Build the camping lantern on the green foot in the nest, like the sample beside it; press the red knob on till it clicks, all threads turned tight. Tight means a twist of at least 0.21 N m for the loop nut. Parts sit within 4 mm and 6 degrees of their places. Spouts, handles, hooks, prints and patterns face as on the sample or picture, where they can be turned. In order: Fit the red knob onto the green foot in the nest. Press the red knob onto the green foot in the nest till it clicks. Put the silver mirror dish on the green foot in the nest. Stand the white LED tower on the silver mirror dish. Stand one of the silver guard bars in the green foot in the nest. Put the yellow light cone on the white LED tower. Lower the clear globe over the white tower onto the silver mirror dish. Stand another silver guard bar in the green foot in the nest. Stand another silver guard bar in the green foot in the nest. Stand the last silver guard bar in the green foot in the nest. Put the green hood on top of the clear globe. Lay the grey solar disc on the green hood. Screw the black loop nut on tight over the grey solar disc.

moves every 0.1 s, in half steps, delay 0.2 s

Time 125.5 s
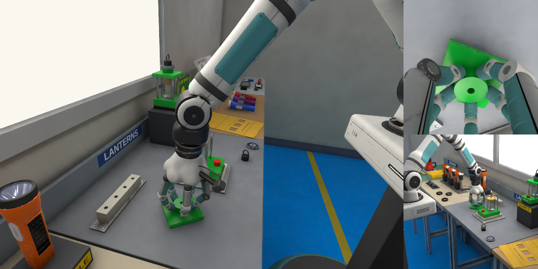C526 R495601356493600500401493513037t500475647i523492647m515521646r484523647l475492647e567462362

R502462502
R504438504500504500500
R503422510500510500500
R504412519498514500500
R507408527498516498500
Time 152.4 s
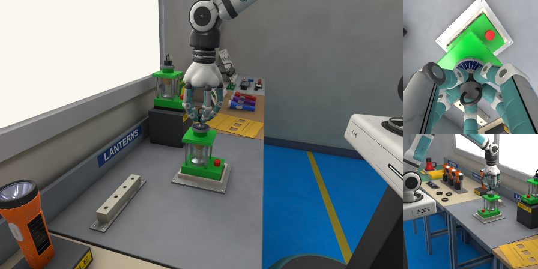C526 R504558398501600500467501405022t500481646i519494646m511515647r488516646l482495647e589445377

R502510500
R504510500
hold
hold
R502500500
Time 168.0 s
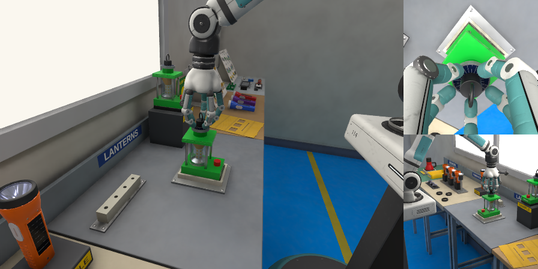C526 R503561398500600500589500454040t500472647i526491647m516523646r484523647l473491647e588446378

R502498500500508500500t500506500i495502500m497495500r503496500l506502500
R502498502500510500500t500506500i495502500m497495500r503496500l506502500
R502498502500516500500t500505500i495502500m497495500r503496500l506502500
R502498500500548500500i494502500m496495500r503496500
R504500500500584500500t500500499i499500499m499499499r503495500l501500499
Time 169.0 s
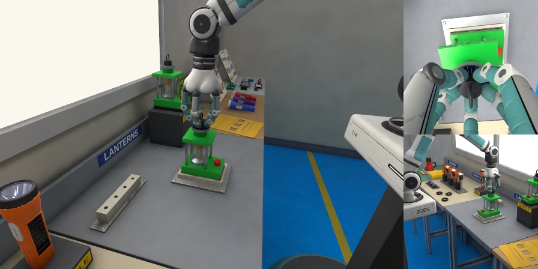C526 R503561398500600500509500400022t500481646i518494647m512515646r489515646l482494647e588446378

R502496500500602500500i486504493l515505492
R502498500500602500500
R502496500500602500500
R502496502500602500500
R502498502500600502500
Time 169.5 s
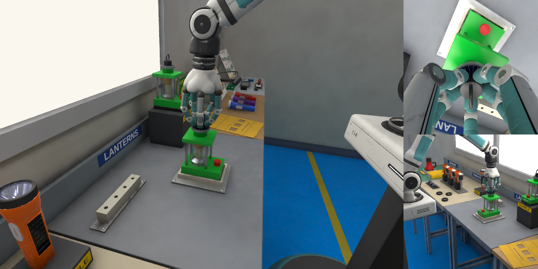C526 R504561398500600501422500437022t500482646i518494647m512516647r489515646l482494647e588446377

R502496500500600502500
R502496500500602500500
R502498500500602500500
R502496502500602502500
R502496502500602502500
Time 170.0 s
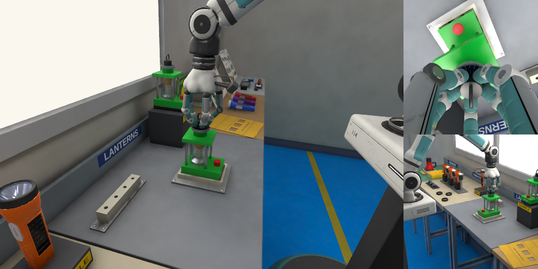C526 R504561398500600501404500528022t500482646i518494647m512515646r489515646l482494647e588446377

R502496500500602502500
R502496500500602500500
R502496502500602500500
R502496502500600502500
R502496500500600502500
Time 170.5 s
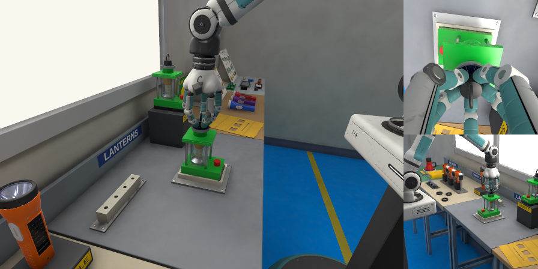C526 R504561398500600501470500595022t500482646i518494647m512516647r489515646l482494647e588446377

R502496500500602502500
R502496500500602500500
R502496500500602500500
R502496500500602502500
R502496502500602502500
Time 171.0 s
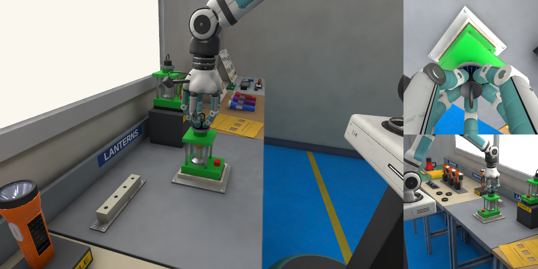C526 R503561398500600501562499579022t500482646i518494647m512516647r489515646l482494647e588446377

R502498502500602500500
R502496500500600500500
R502496500500574500500t500509496i486503492r508488492
R502496500500534500500
hold
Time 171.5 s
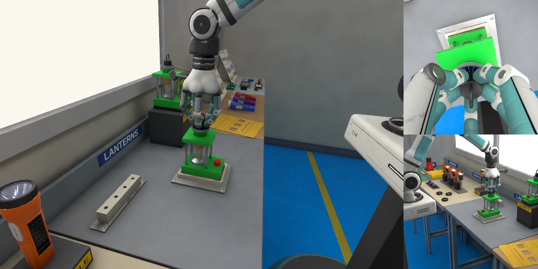C526 R503561398500600500600500502022t500482646i518494647m512516647r489515646l482494647e588446378

hold
hold
hold
R504496502
hold
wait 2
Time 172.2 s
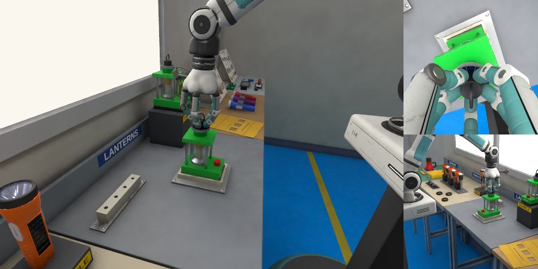C526 R504561399500600500600500498022t500482647i518494647m512516647r489515646l482494647e588446378

R502494500500496500500t500507497i489502495m492492495r506491494l512504494
R502494500500494500500t500502499i496501498m497497498r502497498l504501498
R502494500500492502500t500499500i501500500m501500500r500501500l499500500
R502494500500490502500
R502496500498484500500m501500500r500500499
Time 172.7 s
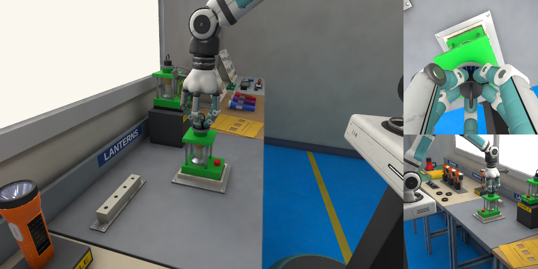C526 R503561398500600500600500502024t500481647i519494647m513517647r488516647l481493648e589445377

R502496500498472500500t500500499i500500499m500501499r500500499l500500499
R502498500500444500500t500497499i502499499m501502499r498502499l497499499
R504498500502414500500t500493499i506497499m504506499r496505499l492498499
R504498500500402500500t500492500i508497500m504506500r495507500
R502498500500400500500t500495500i505498500m502504500r497504501
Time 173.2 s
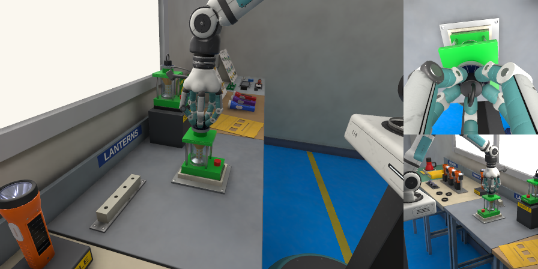C526 R504561398500600500589500545031t500477646i522493646m514519646r486519646l478493647e589445377

R502498502500400500500l498499500
R502498500500400500500
R502498500500400500500
R502500500500398500500
R502500502500398500500
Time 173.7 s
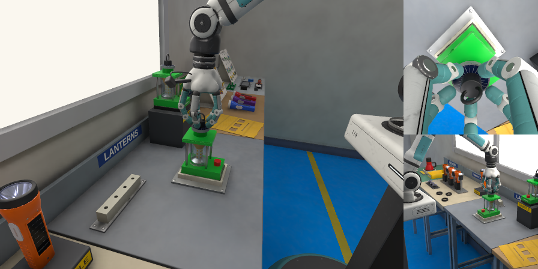C526 R504561398500600500514500599041t500472646i527491646m517523646r483523647l473491646e589445377

R502498502500400500500
R504498502500400500500
R504498500500400500500
R502498500500400500500
R502498500500400500500
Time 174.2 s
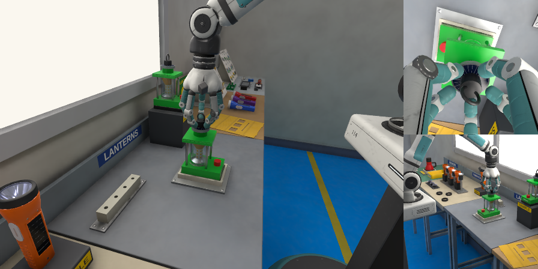C526 R504561398500600500427500568041t500472646i527491646m516523646r483523647l473491646e589445378

R502498500500400500500
R502498502500398500500
R502498502500398500500
R502498500500400500500
R502498500500400500500
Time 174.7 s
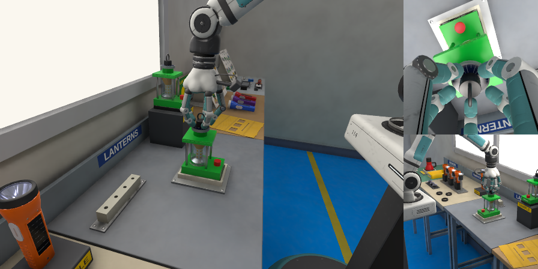C526 R504561398500600500402500478041t500472646i527491646m516523646r483523647l473491646e589446378

R502498500500400500500
R502498500500400500500
R502498500500400502500
R504498502500400502500
R504498502502400500500
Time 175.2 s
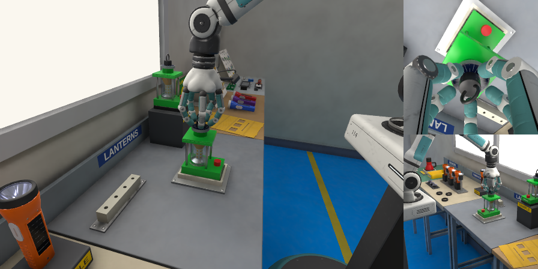C526 R503561398500600500462499407041t500472646i527491646m516523646r483523647l473491646e589445378

R502498500502398500500
R502498500500398500500
R502498502500400500500
R502498502500400500500
R502498500500400500500
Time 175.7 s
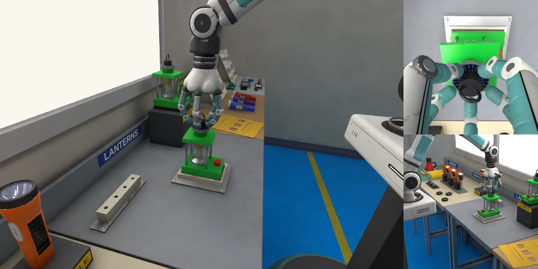C526 R504561398500600500555500416041t500472646i527491646m516523646r483523647l473491646e589445378

R502500500500426500500
R502500500500468500500
hold
hold
hold
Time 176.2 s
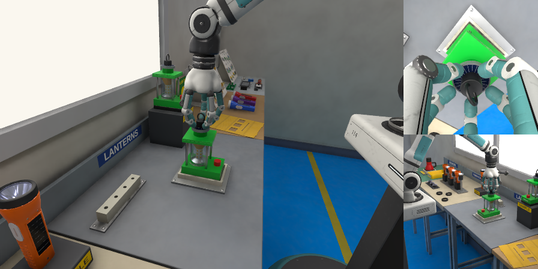C526 R503561398500600500589500455041t500472646i527491646m516523646r483523647l473491646e588446378

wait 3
R504500502500502502500t500501500i499501500m499499500r501498500l502501500
R504500502500506502500t500504500i496501500m498497500r503496500l504502500
R502498500500508500500r503496500l504502500
R500498500500508500500t500504500i496501500m498497500r503496500l505502500
R502498500500508500500t500504500i496502500m498496500r503495500l505501500
